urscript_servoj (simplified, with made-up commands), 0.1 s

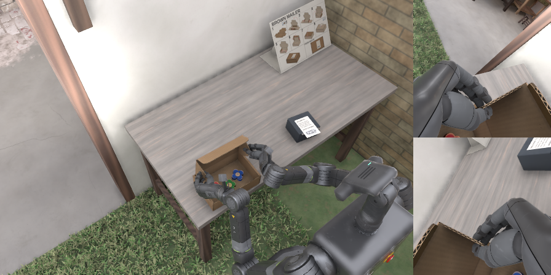R joints 55 1 -57 104 -22 -112 150, 564 2 954, 87 31 -38, 23 -94 -24, 1, tips 15 38 124, 20 53 126, 5 55 125, -13 55 123, -27 49 110. L joints 31 14 -11 124 -9 -87 111, 577 230 953, 83 -41 -38, -34 -91 23, 2, tips 14 -37 124, 21 -53 125, 4 -55 127, -13 -54 122, -28 -49 109. Torso joints 217. Base. Camera -1 580 2153, 49 -32 -81, -59 -81 -3
right: servoj([0.9666, 0.0113, -1.0006, 1.8232, -0.3899, -1.9492, 2.6156])
right: rq_move(251)
right: set_thumb([0.015, 0.038, 0.124])
right: set_index([0.020, 0.053, 0.126])
right: set_middle([0.005, 0.055, 0.125])
right: set_ring([-0.013, 0.055, 0.123])
right: set_little([-0.027, 0.049, 0.110])
left: servoj([0.5419, 0.2377, -0.1878, 2.1587, -0.1503, -1.5187, 1.9435])
left: rq_move(249)
left: set_thumb([0.014, -0.037, 0.124])
left: set_index([0.021, -0.053, 0.125])
left: set_middle([0.004, -0.055, 0.127])
left: set_ring([-0.013, -0.054, 0.122])
left: set_little([-0.028, -0.049, 0.109])
set_torso([0.217])
set_base([0.000, 0.000, 0.0000])

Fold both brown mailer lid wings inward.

right: servoj([0.8446, 0.0092, -1.0536, 1.8430, -0.6038, -1.8408, 2.7058])
right: rq_move(255)
right: set_thumb([0.016, 0.053, 0.118])
right: set_index([0.020, 0.045, 0.122])
right: set_middle([0.005, 0.050, 0.124])
right: set_ring([-0.012, 0.050, 0.121])
right: set_little([-0.027, 0.050, 0.110])
left: servoj([0.3822, 0.2225, -0.1937, 2.2108, -0.2407, -1.3014, 2.0657])
left: rq_move(255)
left: set_thumb([0.016, -0.052, 0.119])
left: set_index([0.020, -0.048, 0.123])
left: set_middle([0.004, -0.047, 0.124])
left: set_ring([-0.012, -0.050, 0.120])
set_base([0.000, 0.000, 0.0002])
